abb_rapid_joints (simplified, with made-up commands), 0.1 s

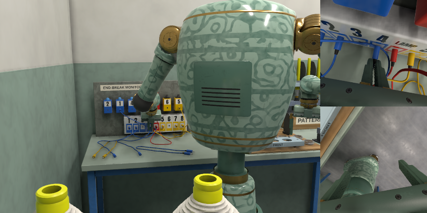R joints 36 50 -57 115 89 -110 90, 360 -243 133, 0 0 -100, 0 -100 0, 110. L joints 5 32 14 79 41 -73 40, 423 570 62, 39 28 -88, 57 -82 -1, 6. Torso joints 415. Base. Camera -1039 -239 470, 88 45 -17, 45 -89 -1
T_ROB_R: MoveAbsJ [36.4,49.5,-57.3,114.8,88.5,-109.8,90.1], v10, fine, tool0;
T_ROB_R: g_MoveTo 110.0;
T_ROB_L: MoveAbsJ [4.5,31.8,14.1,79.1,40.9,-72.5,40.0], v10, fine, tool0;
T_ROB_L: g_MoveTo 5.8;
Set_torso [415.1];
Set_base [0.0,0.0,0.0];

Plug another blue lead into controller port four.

T_ROB_R: MoveAbsJ [36.8,48.9,-57.5,114.1,88.8,-110.3,90.2], v30, fine, tool0;
T_ROB_L: MoveAbsJ [6.7,32.2,13.3,76.0,39.3,-68.7,38.4], v150, fine, tool0;
T_ROB_L: g_MoveTo 0.1;
Set_base [-0.2,-0.2,0.0];
